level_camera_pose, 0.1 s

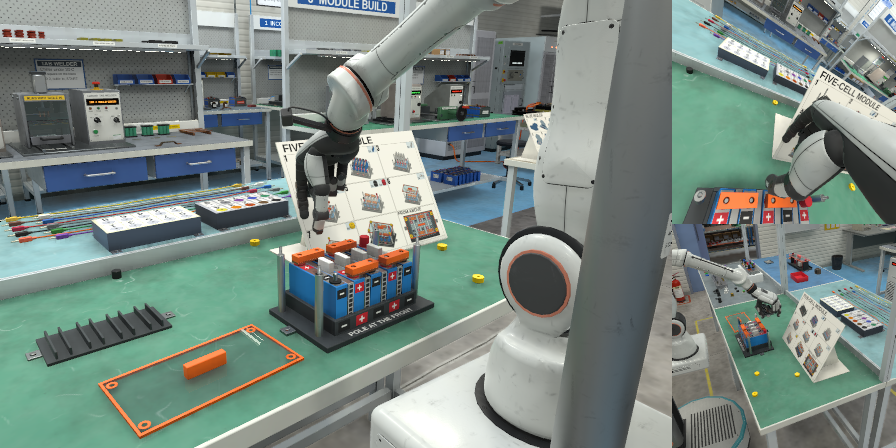R -46 280 951, -7 100 -1, -34 -1 94, 46, tips 22 20 177, 22 113 178, 9 62 105, -14 57 94, -30 55 85. Base. Camera 438, 0 30 95, 100 -1 0
R488570488493600499466499594046t500500500i500500500m500500500r500500500l500500500 B500500500

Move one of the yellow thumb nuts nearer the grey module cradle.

R480572488491600500479498598033t500509500i500488500l501500500
